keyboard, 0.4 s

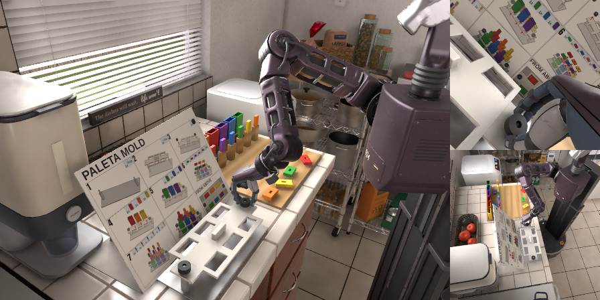R 67 565 754, 0 100 -1, -92 0 40, 24, tips 13 12 105, 21 49 106, 5 49 106, -8 34 55, -18 32 50. Base. Camera 643, 2 48 88, 100 -3 0

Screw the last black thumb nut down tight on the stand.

> a1 e7 x18 thumb 2 15 -3 index -2 -7 -2 middle 0 -6 -3 ring 0 0 -1 little 0 1 -1
